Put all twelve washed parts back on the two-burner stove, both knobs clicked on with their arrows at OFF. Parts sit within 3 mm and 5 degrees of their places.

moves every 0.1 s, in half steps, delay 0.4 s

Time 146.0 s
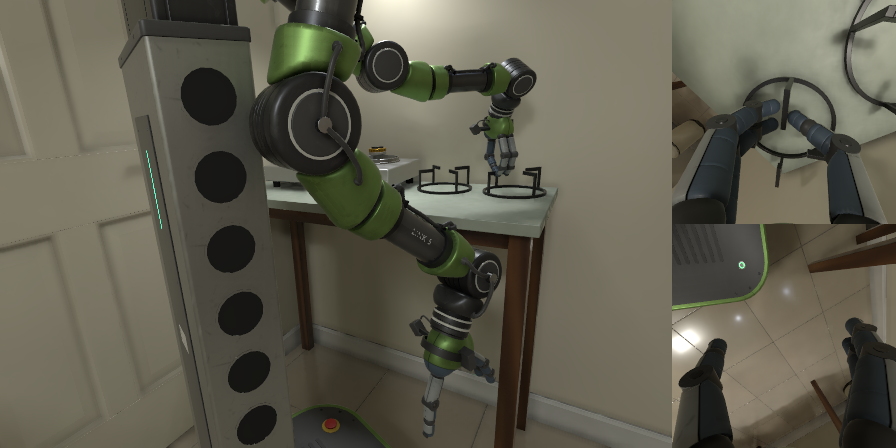C516 R545618383521597514580475554126t500425646i512574647m488574647e490501357 L608541504503599486479514597007t500512645i512488646m488487646e526475477

Lt500467478i500523487m500523486
L497492500t500465475i500527484m500527484
L497482500t500467477
L494462500
L490438504501500499500t500468478
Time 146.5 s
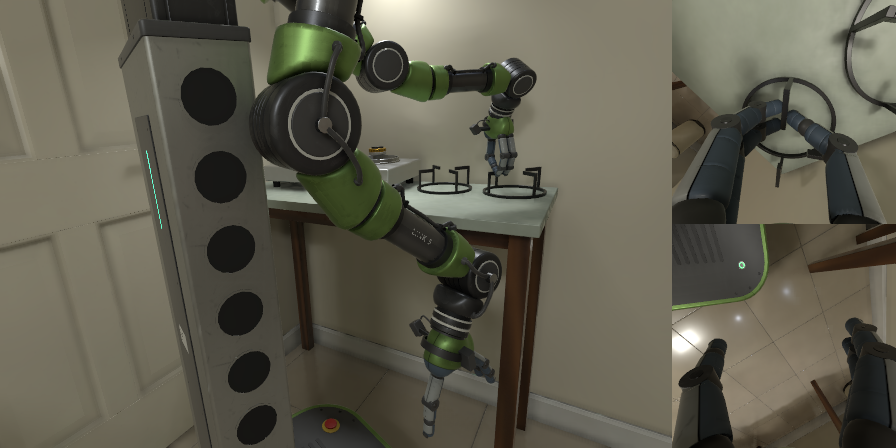C516 R545618383520597514580475554126t500425646i512574647m488574647e490501357 L608541504503599486479514597001t500509645i512491646m488491646e526475477

L475414512502500496500
L452396525503500494500
L426394538502500493500
L406400548502500493500
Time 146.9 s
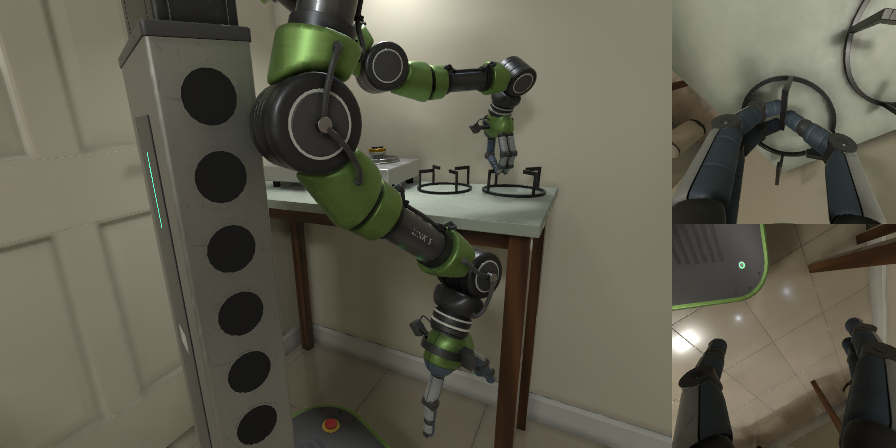C516 R545618383520597514580475554126t500425646i512574647m488574647e490501357 L608540504503599486479514597000t500508644i512491646m488491646e526475477

L391412556502500493500
L384422563502500493500m500528483
L380432567503500492500
L377442569505502493500
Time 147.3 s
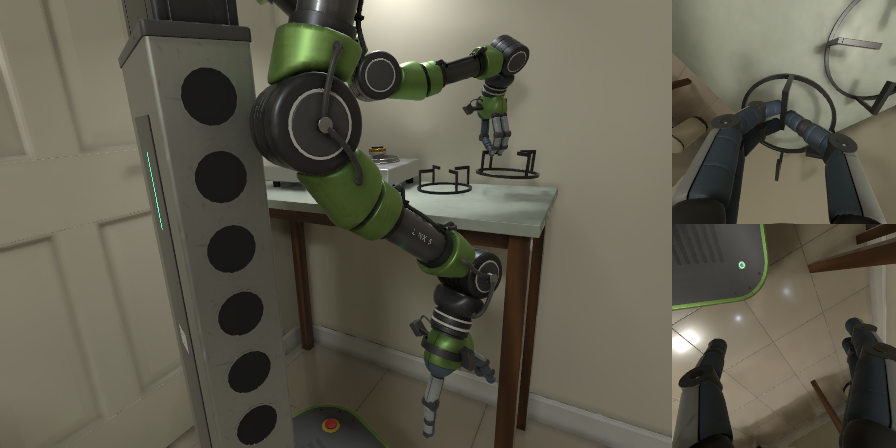C516 R545618383520597514580475554126t500425646i512574647m488574647e490501357 L603526507505599488479513597000t500508644i512491645m488491646e520481477

L372450571505502493500
L371456572
L371462575503500497500
L372468576504500499500
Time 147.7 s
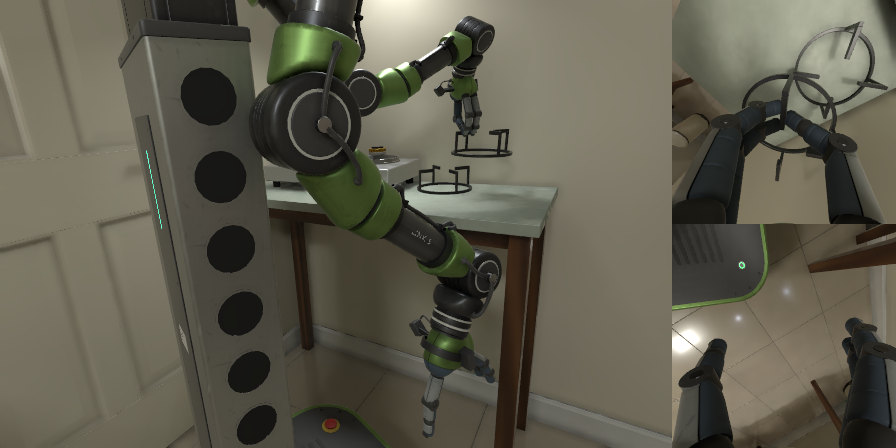C516 R545618383520597514580475554126t500425646i512574647m488574647e490501357 L587513517509599488480513597000t500508644i512492645m488491646e509489480

L373474578
L373478578
L373484581501500501500
L376490584500500503500
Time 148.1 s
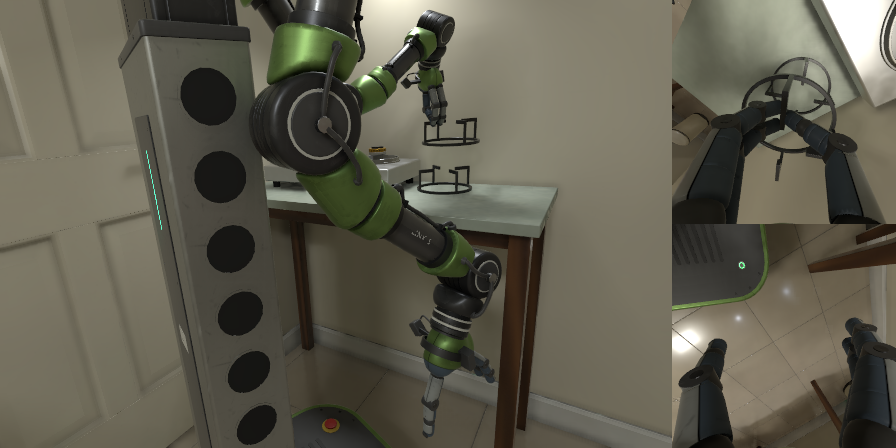C516 R545618383521597514580475554126t500425646i512574647m488574647e490501357 L567506528512599490481512597000t500508644i512492645m488491646e498494483

L379500587500500506500
L381510590497500506500
L394524589497500506500
L411536584496500504500
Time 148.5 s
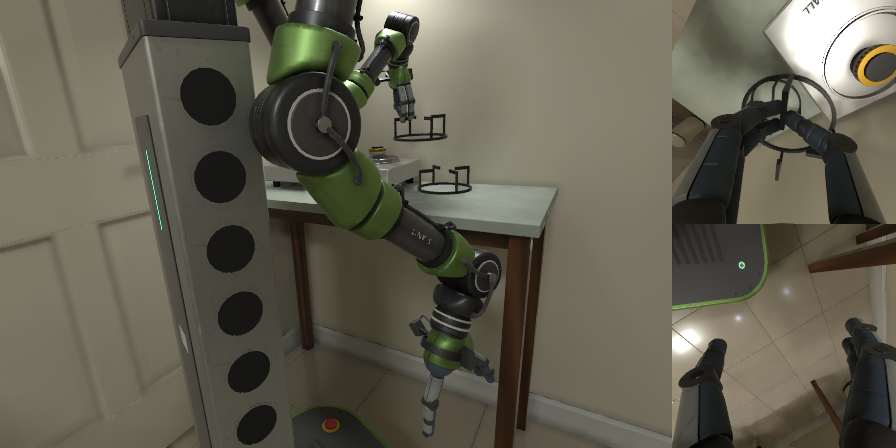C516 R545618383521597514580475554126t500425646i512574647m488574647e490501357 L548503540513599491481511597000t500508644i512492645m488491646e489498487

L435542571496500504500
L459540553
L479530533t500469479m500529482
L491518517
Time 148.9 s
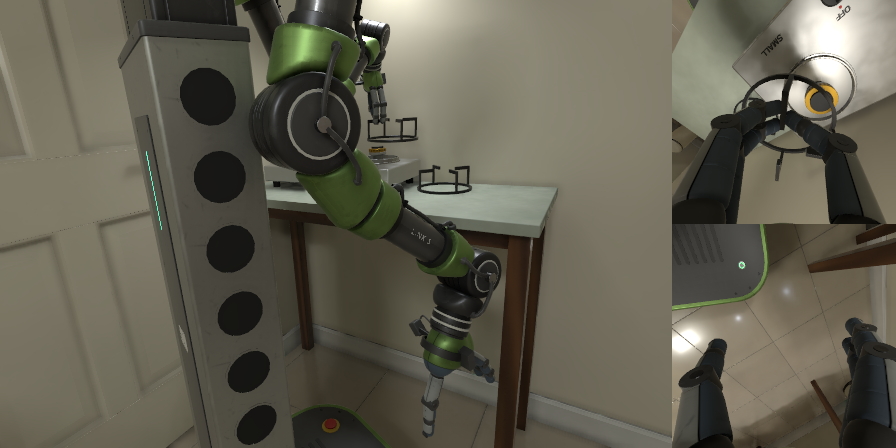C516 R545618383521597514580475554126t500425646i512574647m488574647e490501357 L530504554510599490480512597000t500508644i512492645m488491646e482499491

hold
hold
hold
hold
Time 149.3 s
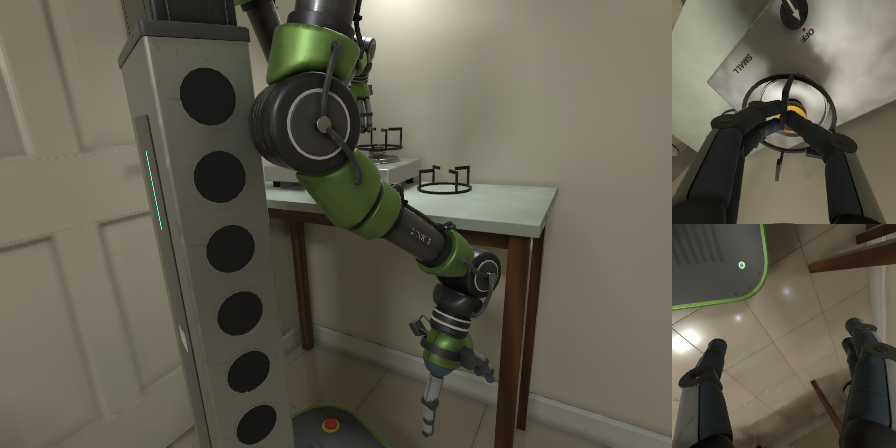C516 R544618383521597514580475554126t500425646i512574647m488574647e490501357 L522511564508599487480514597000t500508644i512491645m488492646e479498494

hold
L500496497
L502496496
hold
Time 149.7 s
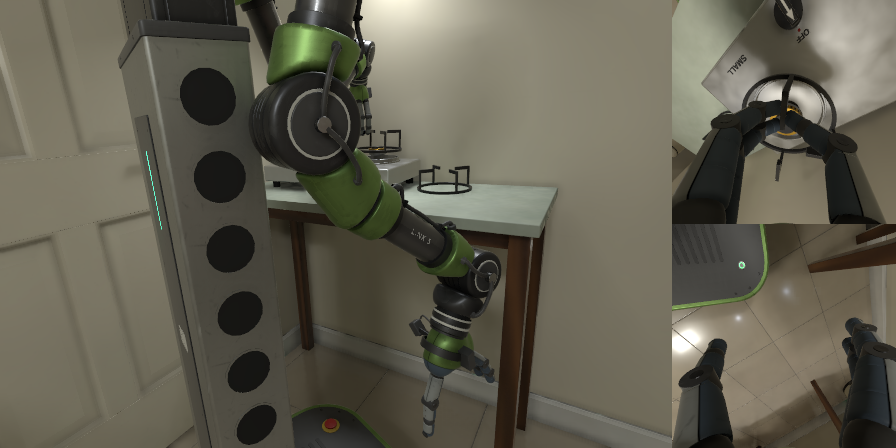C516 R545618383521597514580475554126t500425646i512574647m488574647e490501357 L521512565508599488480514597000t500508644i512492645m488492646e479499494

hold
hold
hold
hold
hold
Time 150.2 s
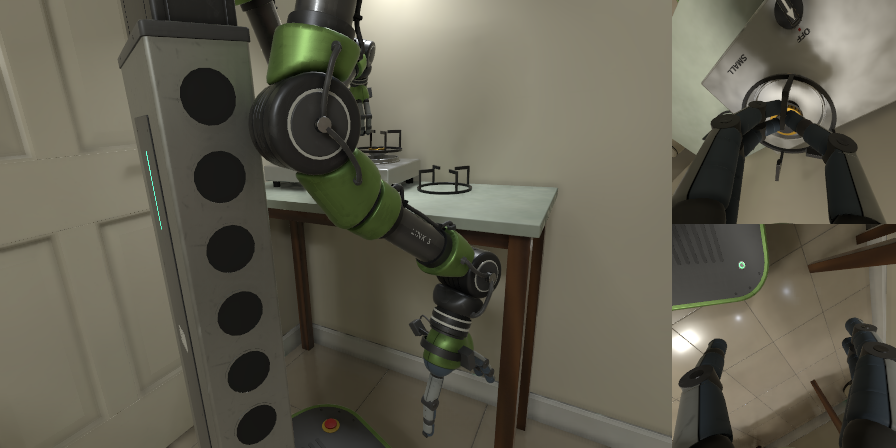C516 R544618383521597514580475554126t500425646i512574647m488574647e490501357 L521512565508599488480514597000t500508644i512492645m488492646e479499494

hold
L501506499499502499500
L503516500497502500500
L501528501
L501534501
L500532500499500499500
L499524499
L496514498
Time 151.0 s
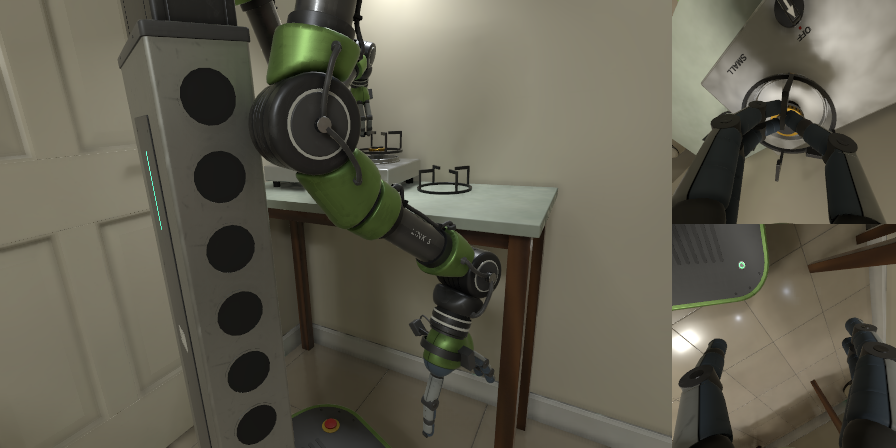C516 R544618383521597514580475554126t500425646i512574647m488574647e490501357 L522514565507599487481515597000t500508644i512492645m488492646e479499494

L494508497
L493506495502500496500t500469480m500530481
L493506495
L494506497502500493500
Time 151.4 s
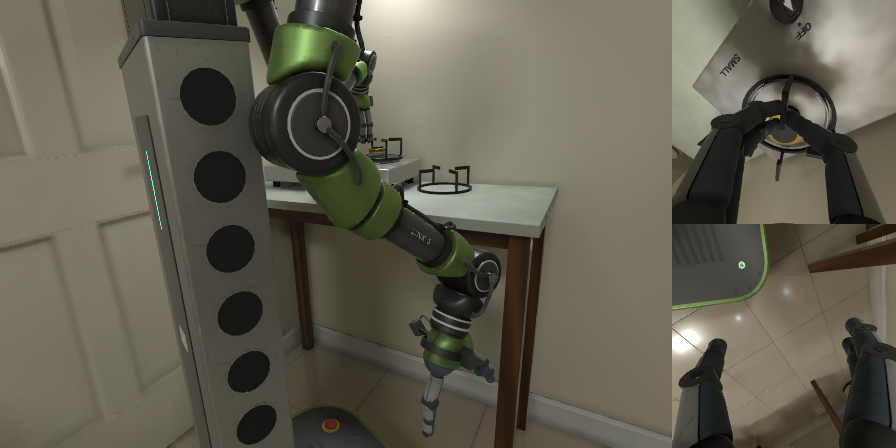C516 R544618383521597514580475554126t500425646i512574647m488574647e490501357 L522519565507599486481516597000t500508644i512492645m488492646e478499493

L496506498502500493500
L499504499
L499502499502500496500
hold
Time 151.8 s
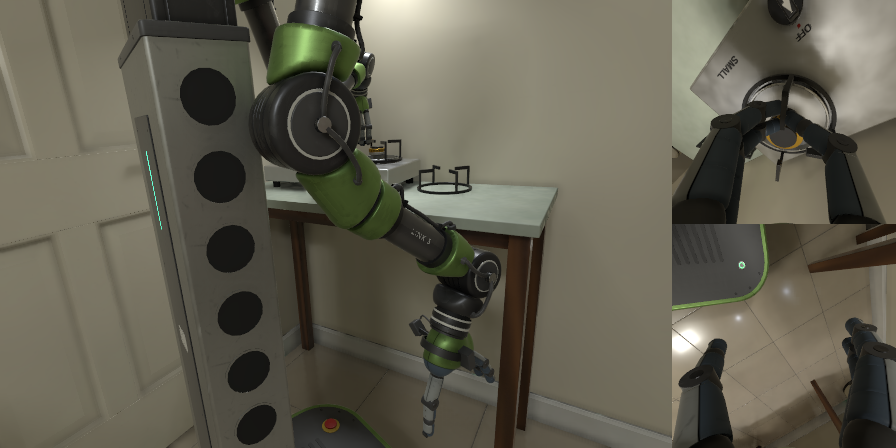C516 R544618383521597514580475554126t500425646i512574647m488574647e490501357 L521520565508599486481515597000t500508644i512492645m488492646e477500491

hold
hold
Lt500476486i500521489m500523486
L497492497t500491496i500508497m500508496
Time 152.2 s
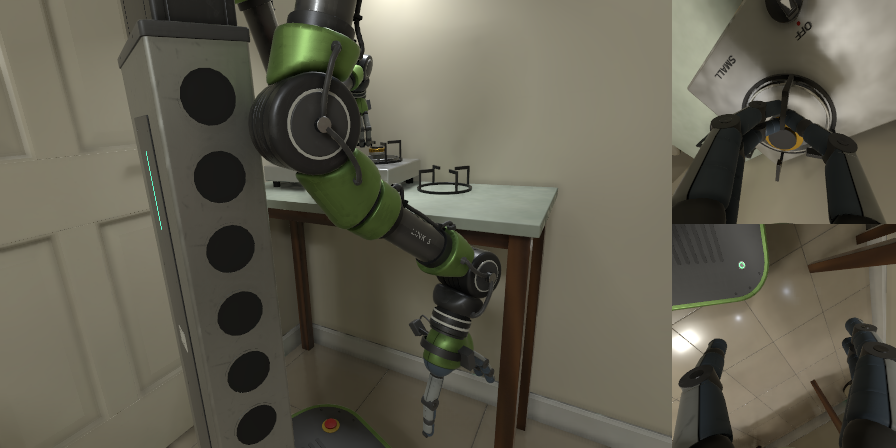C516 R544618383521597514580475554126t500425646i512574647m488574647e490501357 L521522565511598486481515597000t500508644i512492645m488492646e475500490

L497478497t500501500i500499500m500499500
L502462496500500500500t500502500i500498500m500498500
L522444483t500502500i500497500m500497500
L544438465500502503500t500503500i500496500m500496500
L572452445t500508500i500493500m500492500
L592476429500504506500t500508501i500493501
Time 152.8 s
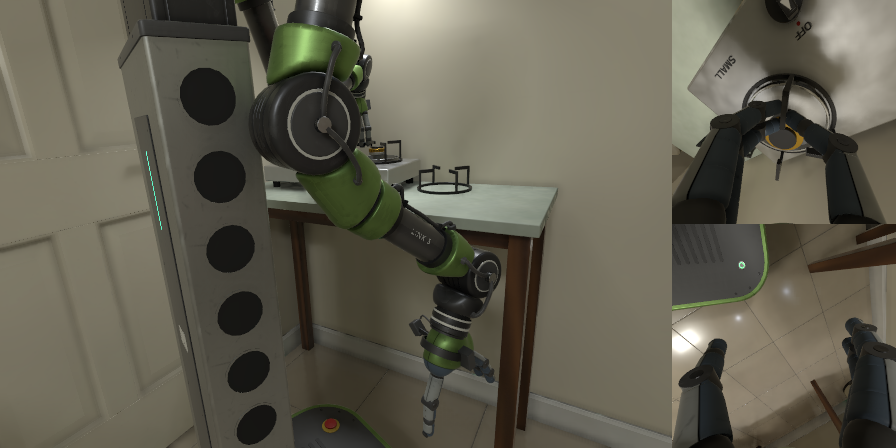C516 R544618383521597514580475554126t500425646i512574647m488574647e490501357 L521521565511598487482515597002t500509644i512491646m488490646e475501490

L606498420t500506501m500495500
L610516416500504506500t500504501
L610530416500502506500i500498500
L608538417500502506500
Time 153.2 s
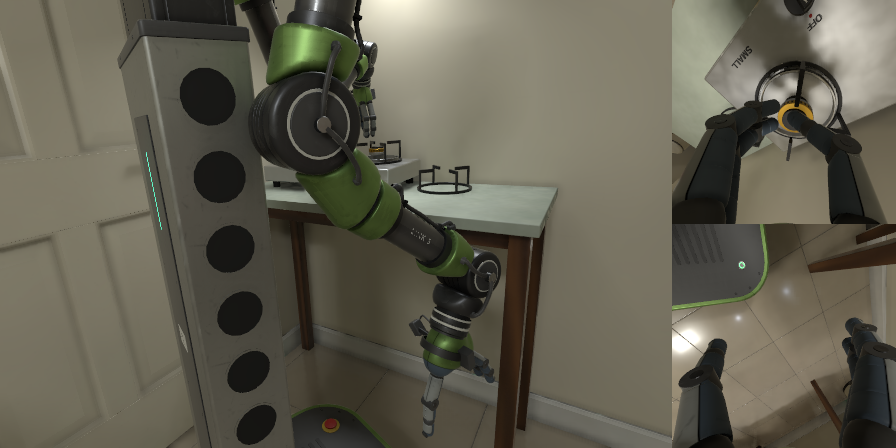C516 R544618383521597514580475554126t500425646i512574647m488574647e490501357 L526513561510599487482515597010t500514644i512486646m488486646e479499492

L606548420500502506500
L603554423500504506500
L591558430
L576558441500502503500
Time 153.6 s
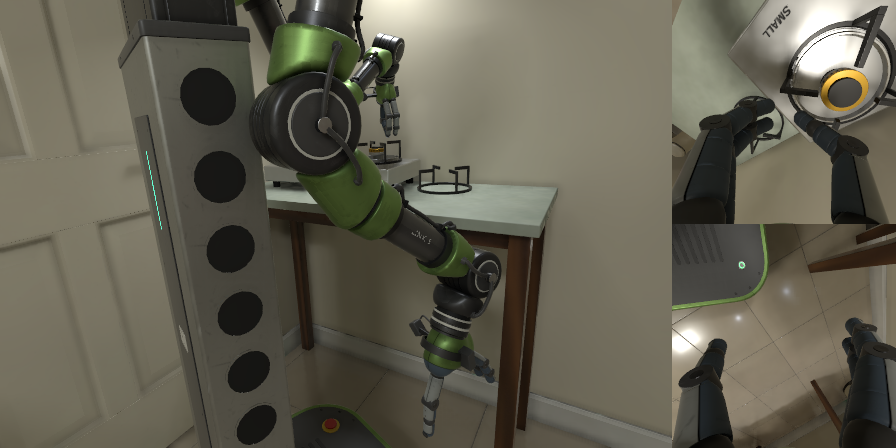C516 R545618383521597514580475554126t500425646i512574647m488574647e490501357 L543514549507599487483514598022t500520645i512481647m488481646e486498489

L556548454
L538538468
L521524481500500500500
hold
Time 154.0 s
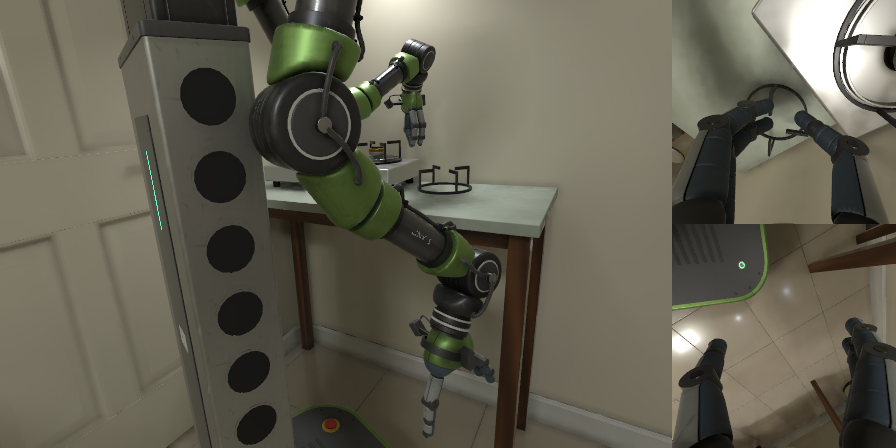C516 R545618383521597514580475554126t500425646i512574647m488574647e490501357 L559522537503599486484514598023t500521646i512480646m488481646e492497485

hold
hold
hold
hold
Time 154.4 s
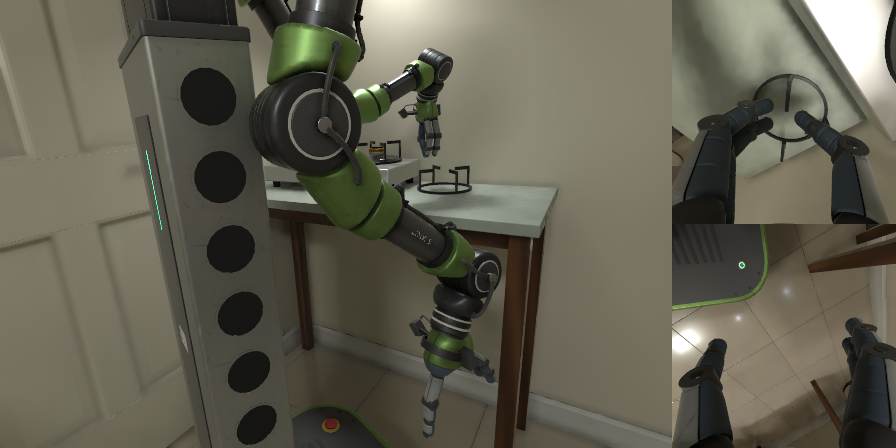C516 R545618383521597514580475554126t500425646i512574647m488574647e490501357 L567529531502599487484514598023t500521646i512480646m488481646e495496483

hold
L497498500
hold
hold
L499498501
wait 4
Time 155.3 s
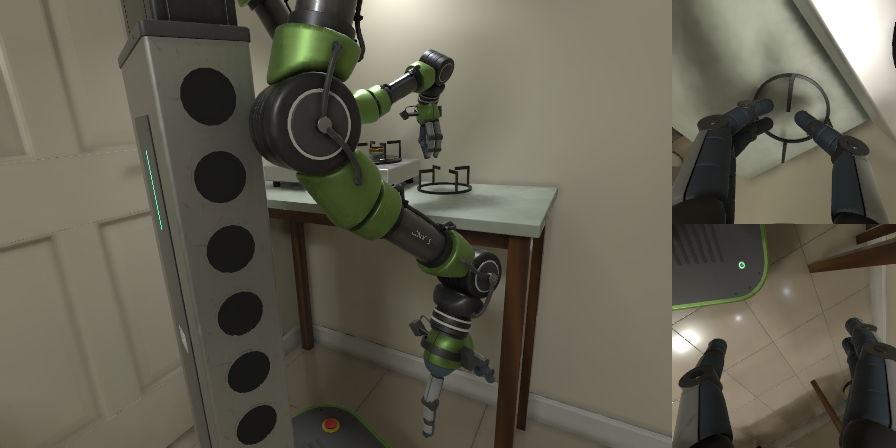C516 R545618383521597514580475554126t500425646i512574647m488574647e490501357 L567530531502599486484514598023t500521646i512480646m488481646e495496483

L499516499
L499534499500498500500
L499552499
L500558500
L500552500501498501500
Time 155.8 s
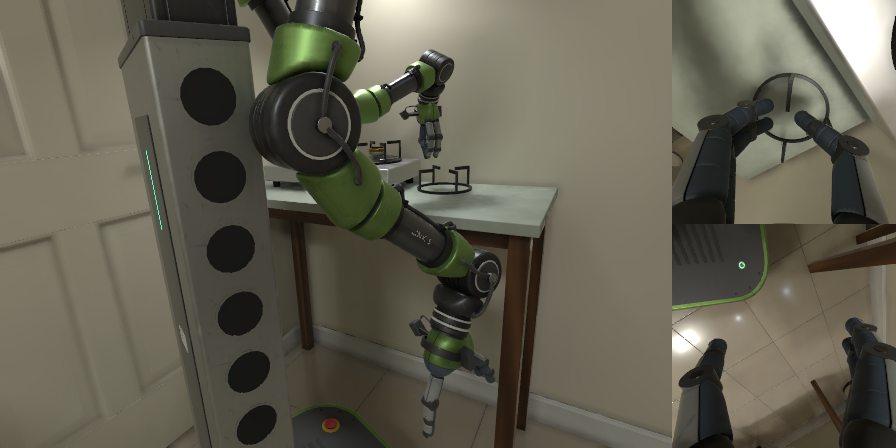C516 R545618383521597514580475554126t500425646i512574647m488574647e490501357 L567530531502599486484514598023t500521646i512480646m488481646e495496483

L500540500
L499524499
hold
hold
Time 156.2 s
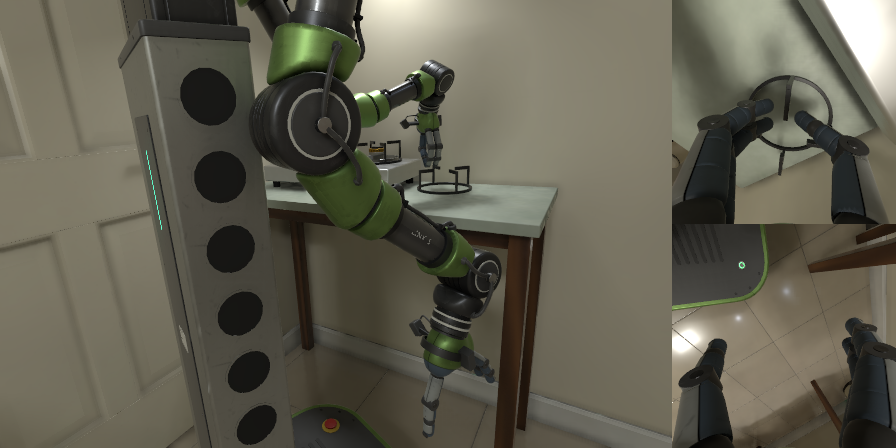C516 R545618383521597514580475554126t500425646i512574647m488574647e490501357 L567537531502599486483514598023t500521646i512480646m488481646e494497482

hold
hold
Lt500495500i500505500m500504500
hold
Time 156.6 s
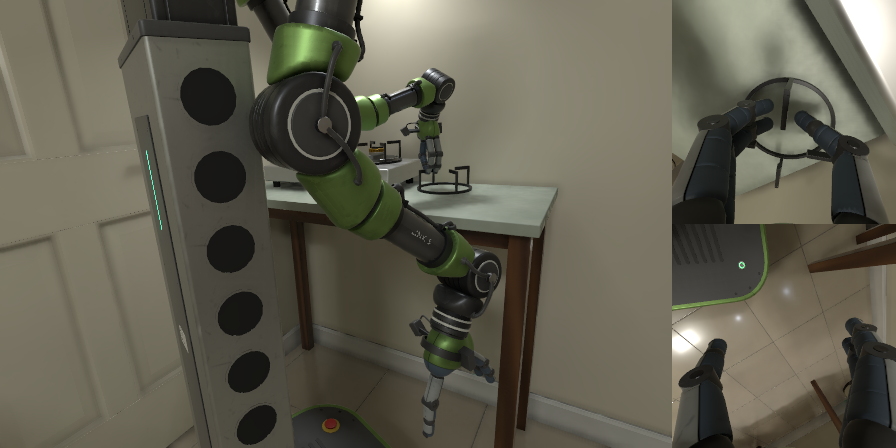C516 R545618383521597514580475554126t500425646i512574647m488574647e490501357 L567541531502599487483513598023t500521646i512480646m488481646e494497482

Lt500495500m500504500
Lt500495500i500505500m500504500
Lt500495500i500505500m500504500
Lt500495500i500505500m500504500
Lt500495500i500505500m500504500
Lt500500499i500505500m500504500
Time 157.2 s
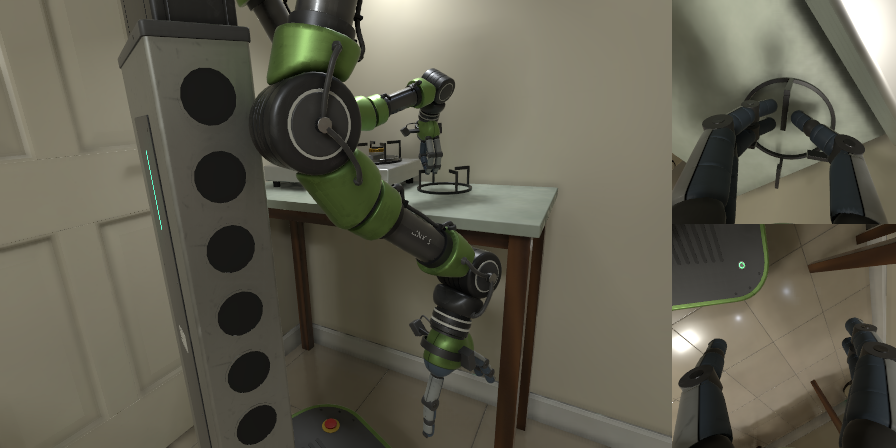C516 R545618383521597514580475554126t500425646i512574647m488574647e490501357 L567541531502599487483513598014t500516646i512485646m488484646e494497482

Lt500501500i500501500m500505500
Lt500498499i500501499m500501500
Lt500483493i500511495m500509496
Lt500470482i500522488m500519489
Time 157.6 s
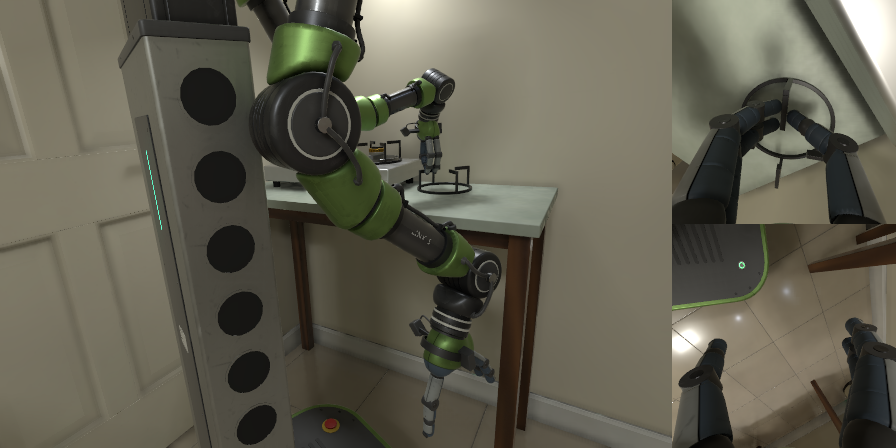C516 R545618383521597514580475554126t500425646i512574647m488574647e490501357 L567541532502599487483513598004t500511646i512490647m488489646e494497482

Lt500464474i500529483m500527483
Lt500466476
L499490499t500468477m500528484
L499480499
L497456500500500497500
L496428501503500494500
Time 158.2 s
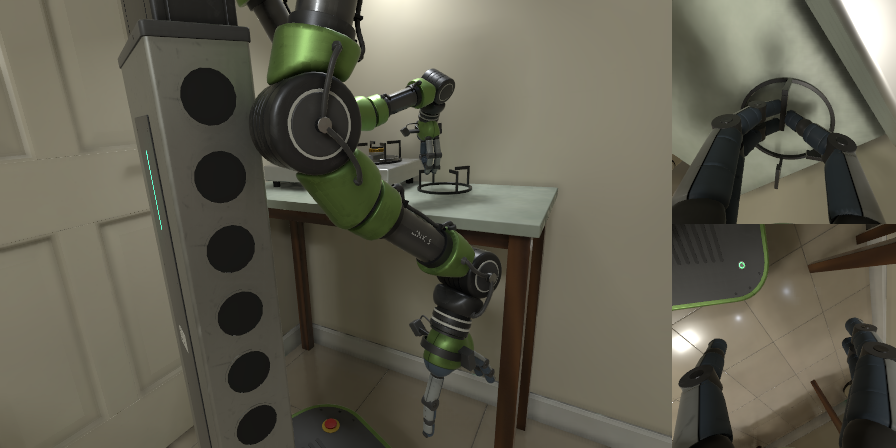C516 R545618383521597514580475554126t500425646i512574647m488574647e490501357 L567542532502599487483513598000t500507644i512491646m488491646e494497482

L488398505503500492500
L478370509506500489500
L464356517508500488500
L449352525508500488500t500468478i500529483m500529482
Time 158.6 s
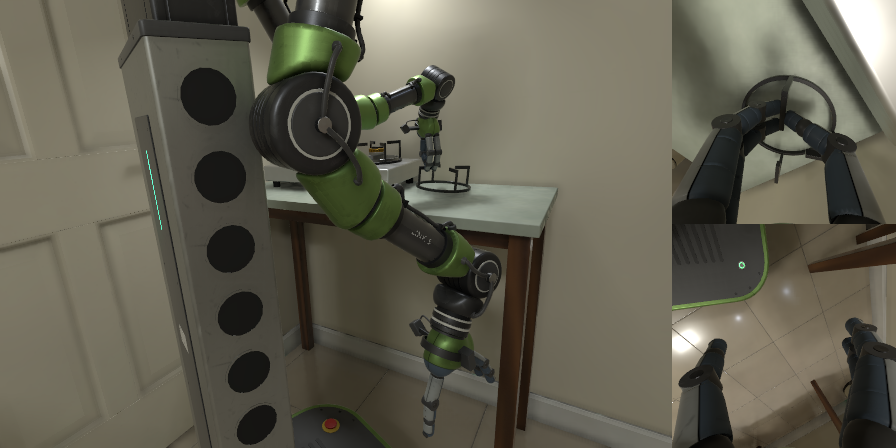C516 R545618383521597514580475554126t500425646i512574647m488574647e490501357 L567538531502599487483513598000t500507644i512491646m488491646e494497482

L431362534508498488500
L413374544509498486500
L399392552510498488500
L385408561512500489500
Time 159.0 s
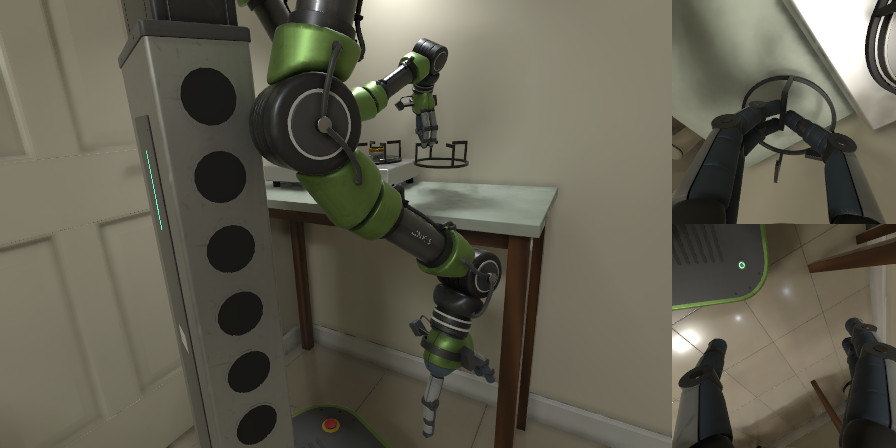C516 R545618383521597514580475554126t500425646i512574647m488574647e490501357 L564519533507599490483511598000t500507644i512491646m488491646e494497483

L377424567512500492500
L371440572510498496500
L368456575
L365470577504498504500
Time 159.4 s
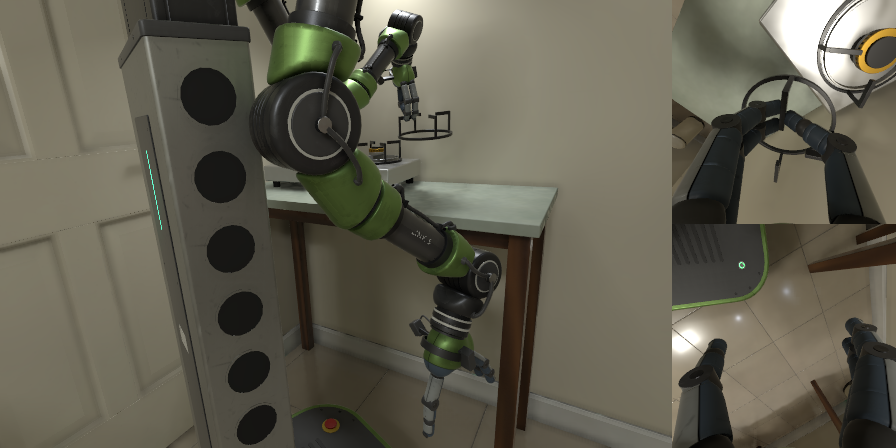C516 R545618383521597514580475554126t500425646i512574647m488574647e490501357 L552500541514599495483507598000t500507644i512491646m488491646e492497486

L363482579501498507500
L363492582500498508500
L365500583497498508500
L366510585497500508500t500469479
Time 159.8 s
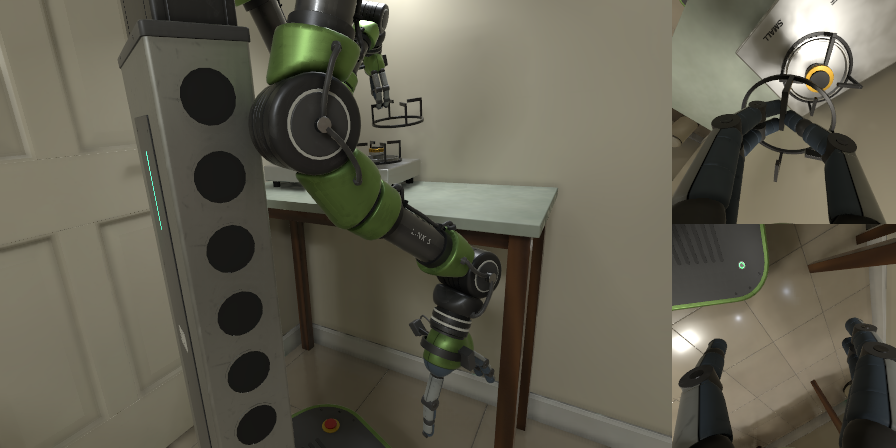C516 R544618383521597514580475554126t500425646i512574647m488574647e490501357 L532491552517599500483503598000t500507644i512491646m488491646e485498491

L367518586495500507500
L369526585495500507500
L370532586494498505500
L374538588493498504500
